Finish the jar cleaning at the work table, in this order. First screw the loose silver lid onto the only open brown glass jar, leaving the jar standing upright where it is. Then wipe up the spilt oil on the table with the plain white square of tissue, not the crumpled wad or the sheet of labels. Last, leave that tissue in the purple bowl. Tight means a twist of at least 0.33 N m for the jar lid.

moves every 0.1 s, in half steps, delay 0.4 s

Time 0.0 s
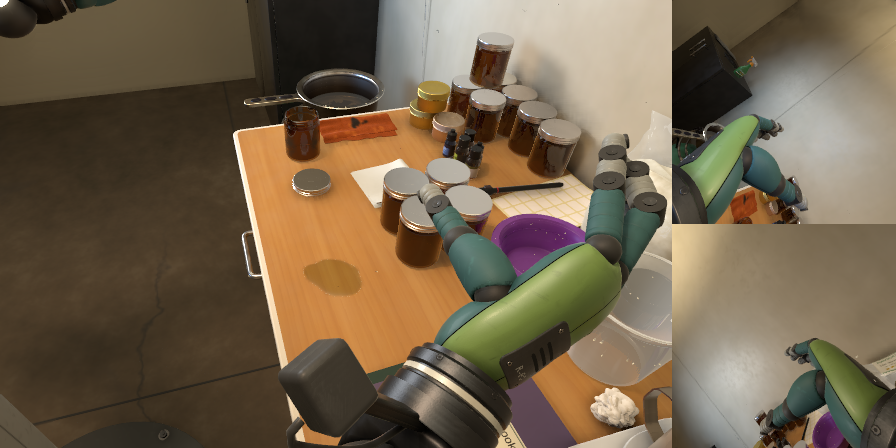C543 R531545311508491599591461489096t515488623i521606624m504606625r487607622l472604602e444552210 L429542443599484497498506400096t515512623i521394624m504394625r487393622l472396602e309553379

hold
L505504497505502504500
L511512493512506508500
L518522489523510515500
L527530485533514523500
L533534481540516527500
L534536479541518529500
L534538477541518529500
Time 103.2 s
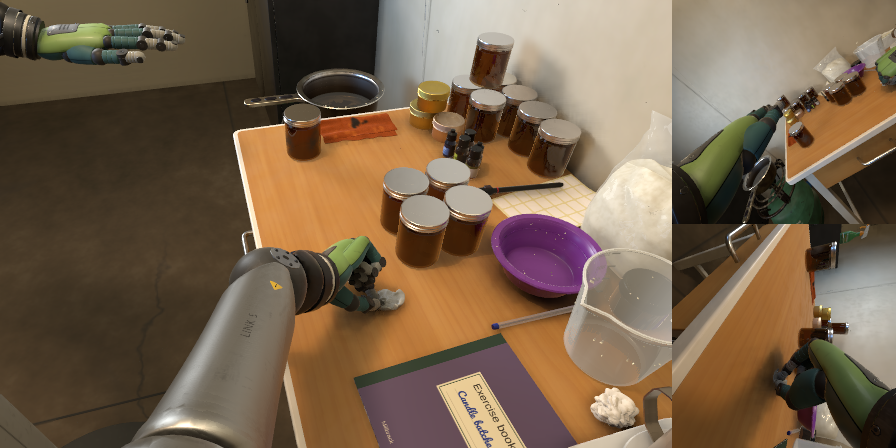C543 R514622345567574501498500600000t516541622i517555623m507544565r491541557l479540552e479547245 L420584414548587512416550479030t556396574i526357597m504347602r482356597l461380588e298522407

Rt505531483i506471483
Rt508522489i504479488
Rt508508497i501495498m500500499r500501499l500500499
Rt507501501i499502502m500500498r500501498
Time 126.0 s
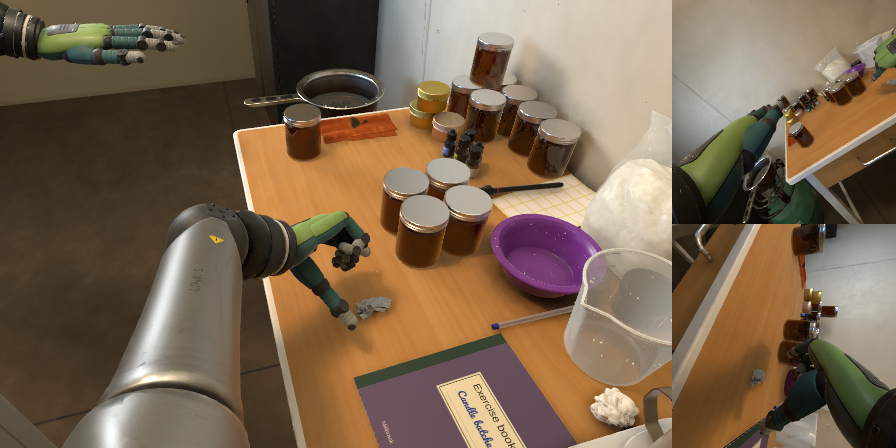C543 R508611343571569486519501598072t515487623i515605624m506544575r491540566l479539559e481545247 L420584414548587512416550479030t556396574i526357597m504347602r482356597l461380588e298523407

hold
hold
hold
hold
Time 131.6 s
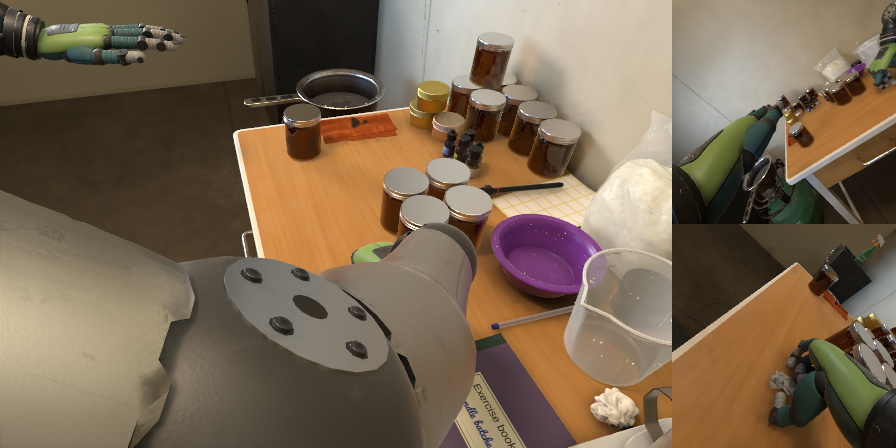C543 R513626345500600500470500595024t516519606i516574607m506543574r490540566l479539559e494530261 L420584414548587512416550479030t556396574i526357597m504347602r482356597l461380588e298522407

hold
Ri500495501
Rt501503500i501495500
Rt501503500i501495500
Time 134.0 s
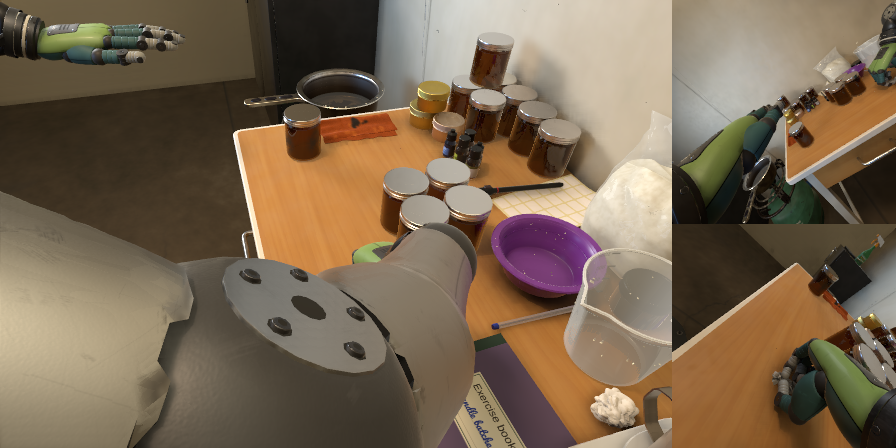C543 R513626345500600500470500595000t517537607i519552608m506543574r490540566l479539559e494530261 L420584414548587512416550479030t556396574i526357597m504347602r482356597l461380588e298523407

Rm500500497r500500497l501500497
Rm500500497
Rm500500497r500500497
Rm500500497r500500497l500500498
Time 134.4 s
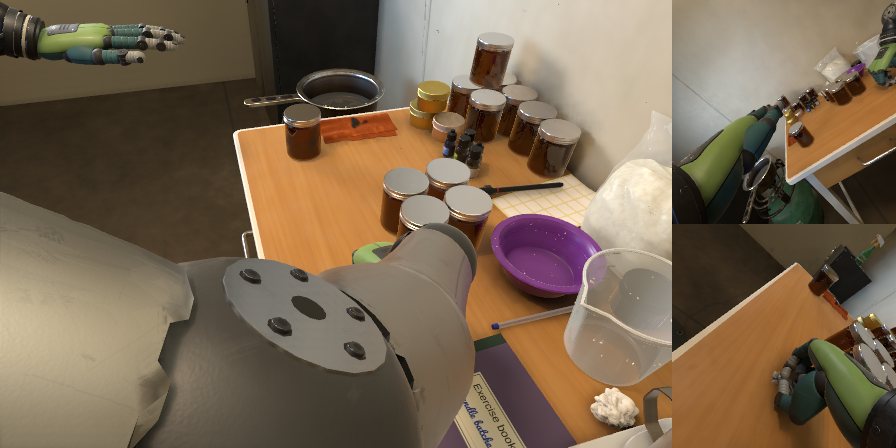C543 R513626345500600500470500595000t517537607i520552608m506543572r490540563l479539557e493530261 L420584414548587512416550479030t556396574i526357597m504347602r482356597l461380588e298523407

Rm500500497l500500498
Rm500500497r500501498
Rm500500497l500501499
Rm500501498l500501499
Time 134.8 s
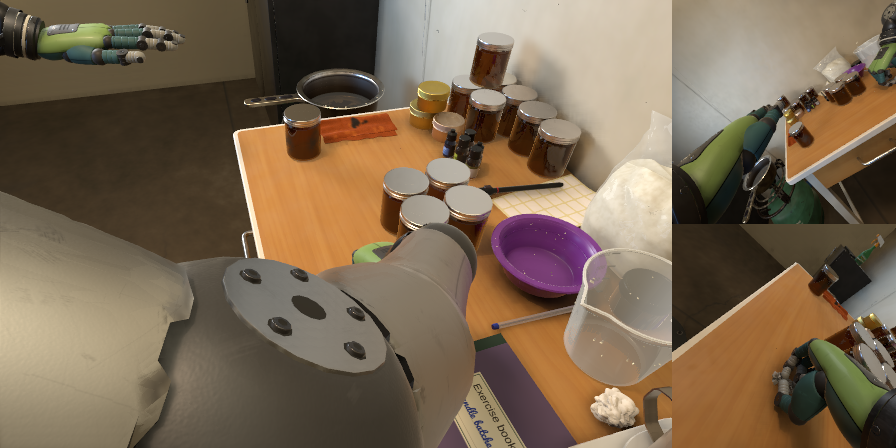C543 R513626345500600500470500595000t517537607i520552608m506543568r490540560l479539554e494530261 L420584414548587512416550479030t556396574i526357597m504347602r482356597l461380588e298523407

Rr499501499
Rm500501499l500501499
Rr500501499
Rr500501499l500501499
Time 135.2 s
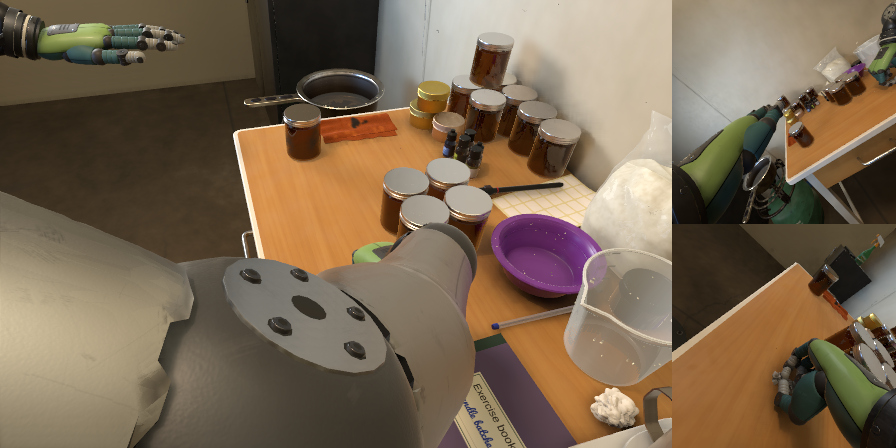C543 R513626345500600500470500595000t517537607i520552608m506544564r491540558l479540552e494530261 L420584414548587512416550479030t556396574i526357597m504347602r482356597l461380588e298523407

hold
Rr500502499
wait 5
R500492500
R498486499
R500482500
R500482500
R502482501
R500482500
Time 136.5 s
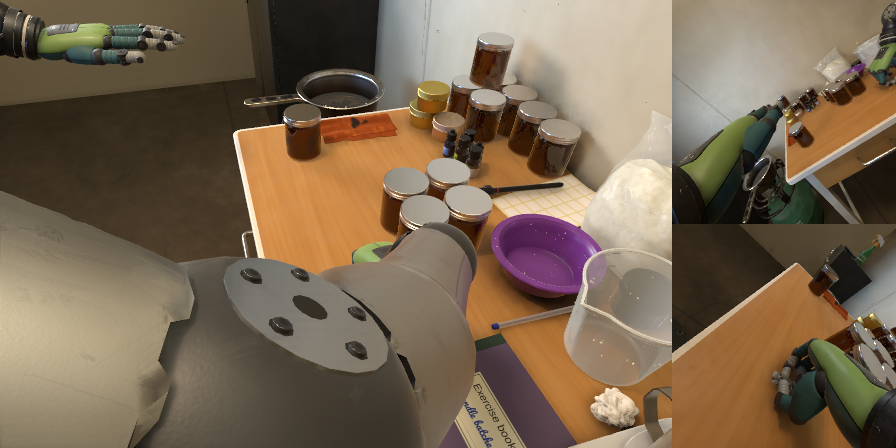C543 R513626345500600500470500595000t517537607i520552608m506545563r490543556l478541551e494530261 L420584414548587512416550479030t556396574i526357597m504347602r482356597l461380588e298523407

R500480500
R500482500
R500490500
hold
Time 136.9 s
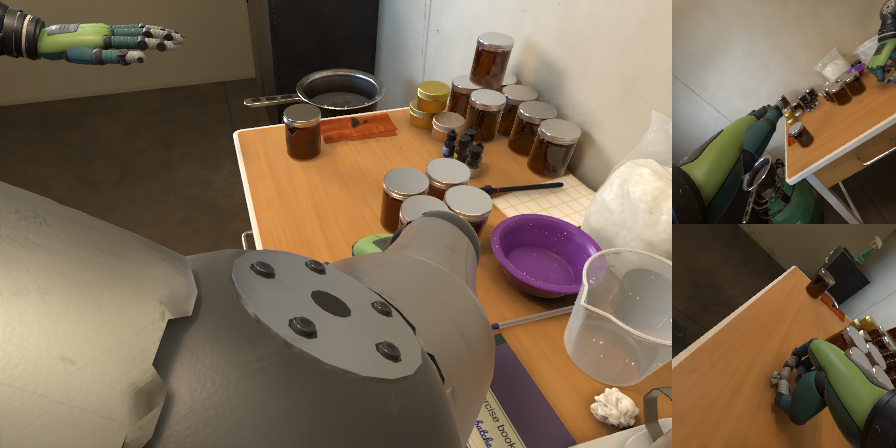C543 R513622345500600500470500595000t517537607i520552608m506545563r490543556l478541551e495527259 L420584414548587512416550479030t556396574i526357597m504347602r482356597l461380588e298523407

hold
hold
hold
hold
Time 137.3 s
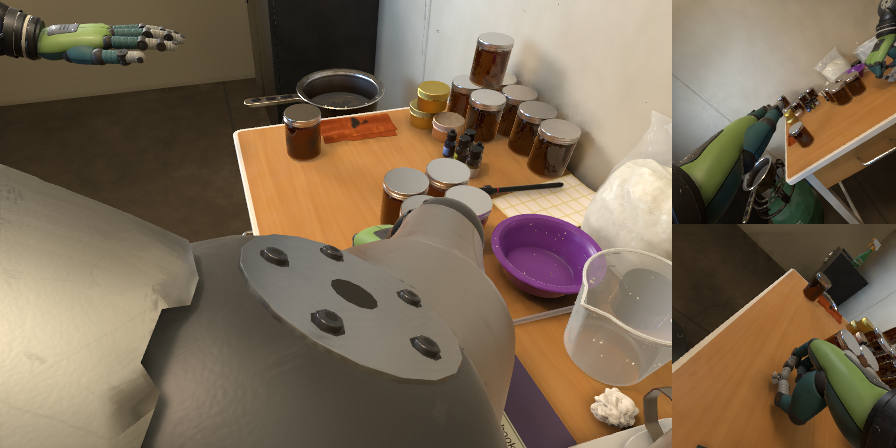C543 R513618345501600500470500595000t517537607i520552608m506545563r490543556l478541551e496525258 L420584414548587512416550479030t556396574i526357597m504347602r482356597l461380588e298523407

hold
hold
hold
hold
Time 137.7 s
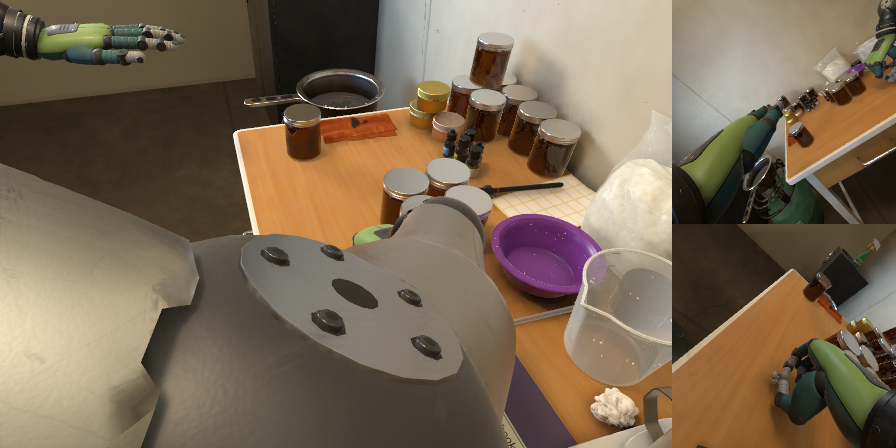C543 R513618345500600500470500595000t517537607i520552608m506545563r490543556l478541551e496525258 L420584414548587512416550479030t556396574i526357597m504347602r482356597l461380588e298523407

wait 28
R505492497502504494500
R510482495504508489500
R516470490503512482500
R517466486504514480500e523438480
R514466490505514483500
R511472491505512485500e518442497
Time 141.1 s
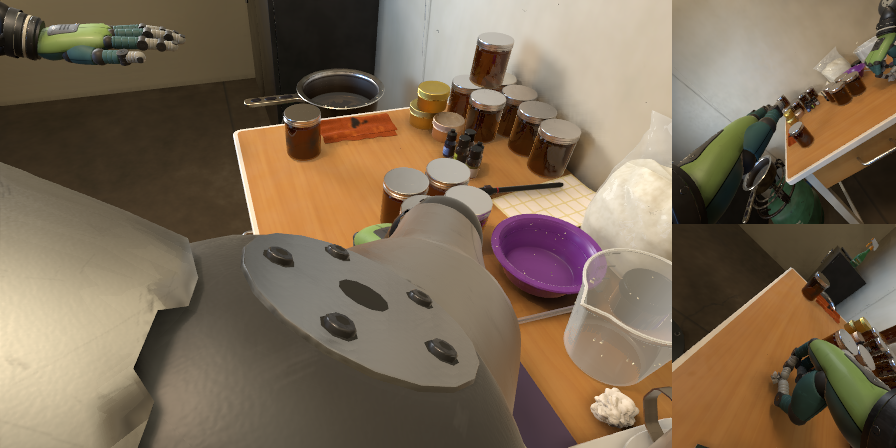C543 R514617345503600501472500596000t517537607i520552608m506545563r490543556l478541551e497524257 L420584414548587512416550479030t556396574i526357597m504347602r482356597l461380588e298523407

R509476490502510486500e511462493
R509474492504510487500
R511472493505512483500
R523468494506516479500
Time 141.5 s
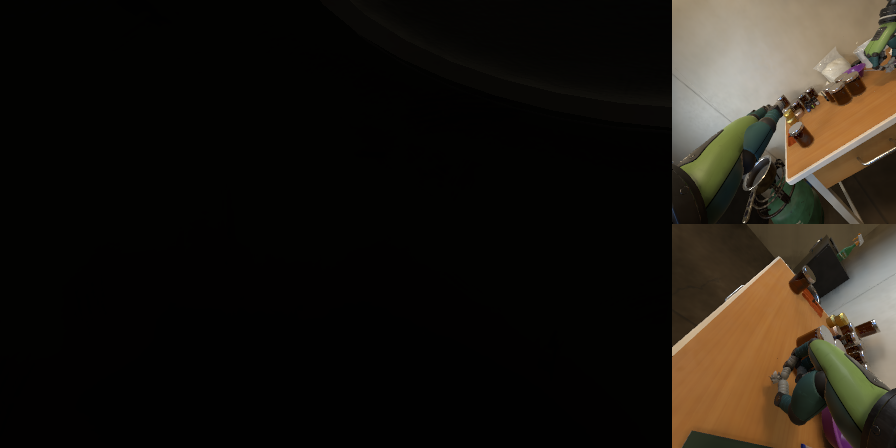C543 R517610343517598503482500598000t517537607i520552608m506545563r490543556l478541551e501512253 L420584414548587512416550479030t556396574i526357597m504347602r482356597l461380588e298523407

R539466497505518476500
R553470506505518476500
R568480517506516479500
R578488524506514481500
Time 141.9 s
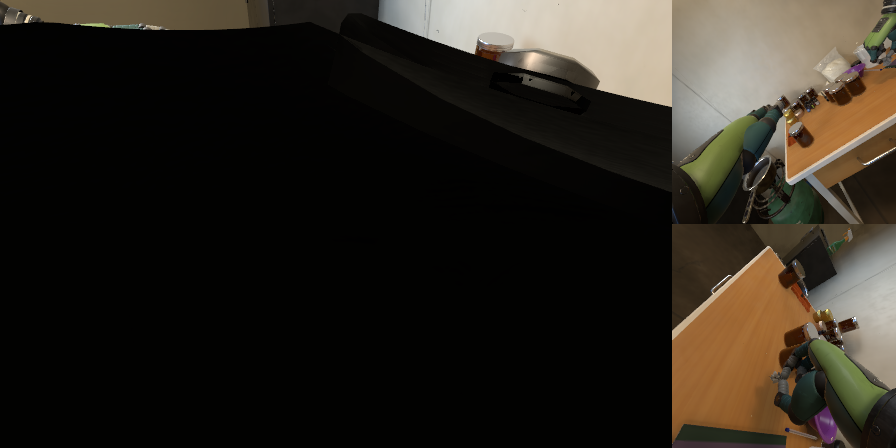C543 R520604341529595504491498600000t517537607i520552608m506545563r490543556l478541551e500511246 L420584414548587512416550479030t556396574i526357597m504347602r482356597l461380588e298523407

R581494529503512482500e501518538
R581496529503510482500e503514545
R582496532505510485500
R580498531505510485500
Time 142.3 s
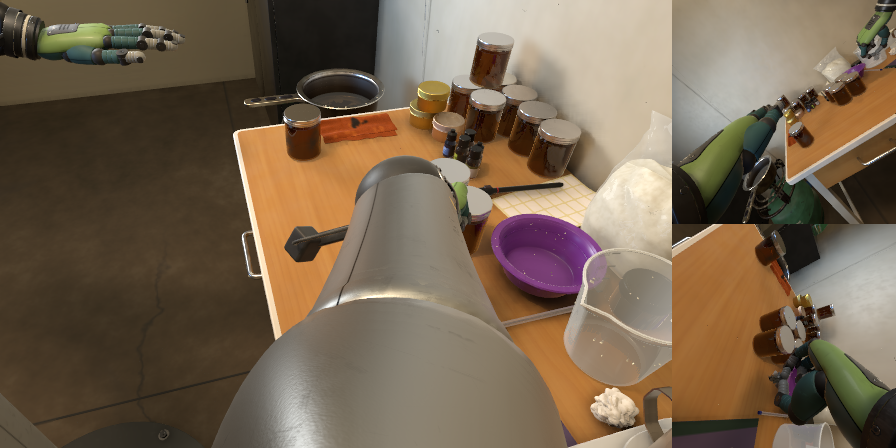C543 R534598343545589504503494600000t517537607i520552608m506545563r490543556l478541551e496519242 L420584414548587512416550479030t556396574i526357597m504347602r482356597l461380588e298523407

R578500532503510484500
R573508529502508486500
R558518524504506489500
R538530518502504492500
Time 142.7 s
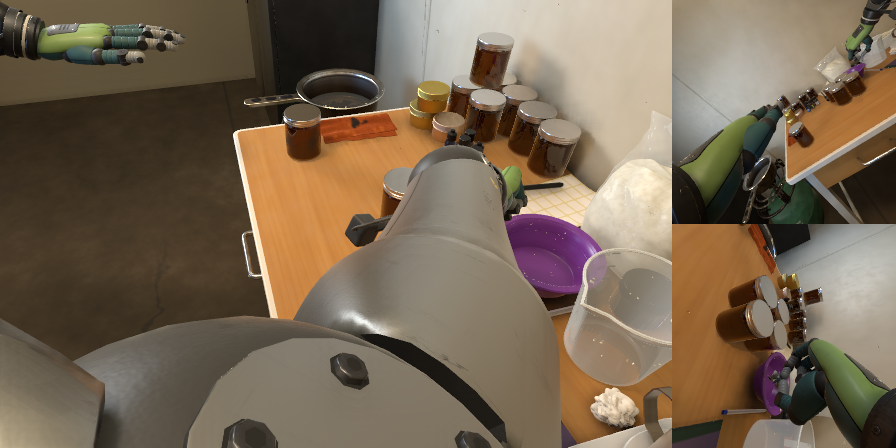C543 R552597349555584502511490599000t517537607i520552608m506545563r490543556l478541551e497522251 L420584414548587512416550479030t556396574i526357597m504347602r482356597l461380588e298522407

R525538514
R519542512
R514544510501500498500
R510544509
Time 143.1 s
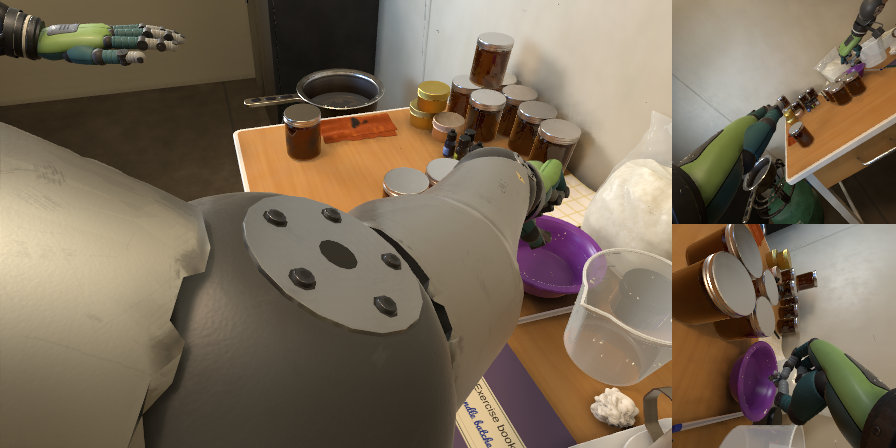C543 R566599355562578500516487598000t517537607i520552608m506545563r490543556l478541551e495527264 L420584414548587512416550479030t556396574i526357597m504347602r482356597l461380588e298522407

R510540507
R509530505
hold
R502502501
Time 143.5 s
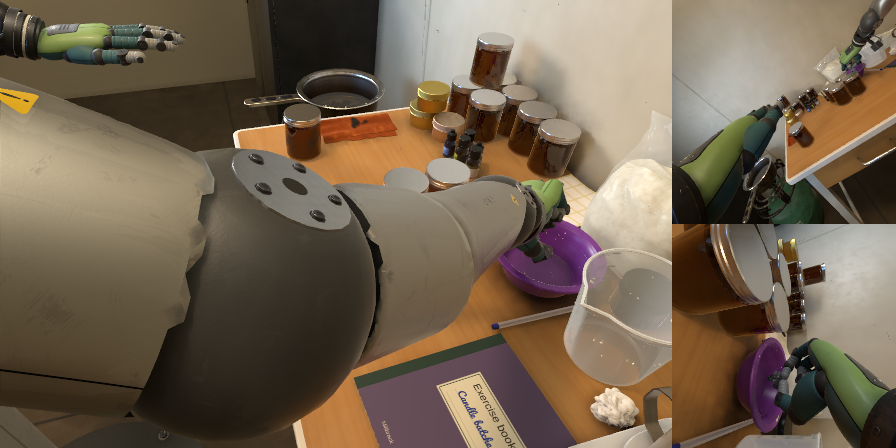C543 R570609357563578500516487598000t517537607i520552608m506545563r490543556l478541551e492532275 L420584414548587512416550479030t556396574i526357597m504347602r482356597l461380588e298522407

hold
hold
hold
hold
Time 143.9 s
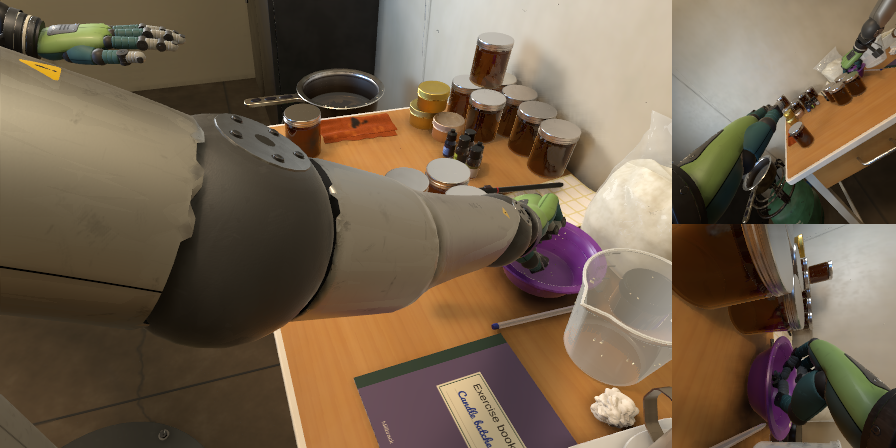C543 R572614358563578500516487598000t517537607i520552608m506545563r490543556l478541551e488534284 L420584414548587512416550479030t556396574i526357597m504347602r482356597l461380588e298522407

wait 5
R499500504491500501500
R498500506484502504500
R498498506484502504500
R501500498487502502500
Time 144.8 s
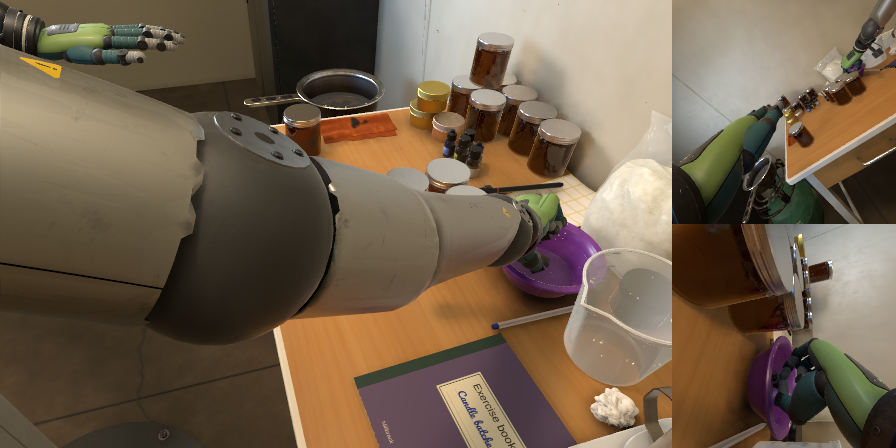C543 R572614358563577500516487598000t517537607i520552608m506545563r490543556l478541551e488534285 L420584414548587512416550479030t556396574i526357597m504347602r482356597l461380588e298523407

R498504501489500503500
R497502503491500503500
R504492501491500501500t501505497i500496497m500500501r499500501l500500501
R505494497t500501498i499502498m500499505r499499502l500500503
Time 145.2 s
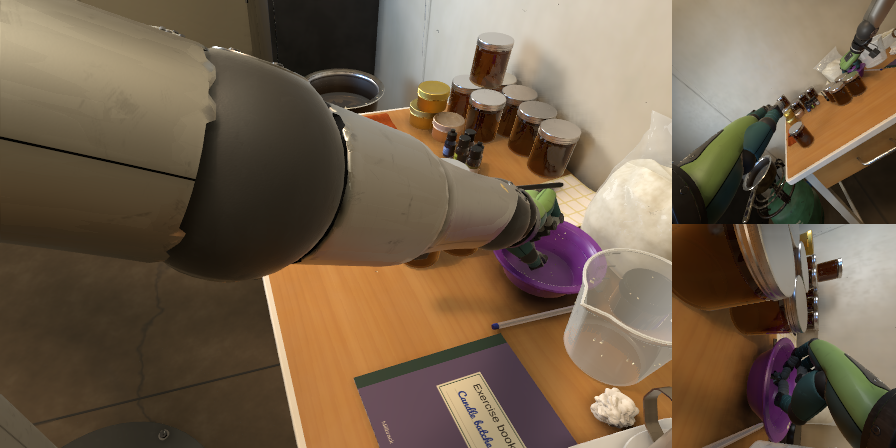C543 R571614359562578493517495598000t517537607i520552608m506545563r490543556l478541551e489528290 L420584414548587512416550478030t556396574i526357597m504347602r482356597l461380588e298522407

Rt500496499i498509499m500501507r500498505l501498507
Rt500494500i499510500m500499509r500498508l500499505
R500500500500500500500i499508501l500499503
Rm500499504r500499505l500500502
